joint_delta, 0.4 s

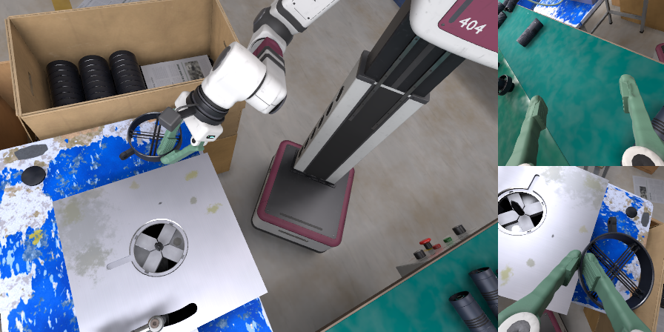R joints -7 27 122 0 -87 -131, 385 -439 237, 47 -39 -79, -65 -76 -1, 2. L joints 35 36 46 84 -83 74, 525 312 187, 27 -74 -62, -96 -16 -23, 100. Torso joints 827. Camera 604 -285 749, -45 -1 -89, -32 93 15

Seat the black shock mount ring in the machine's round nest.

R725394343373403500498 L499500502501500501500
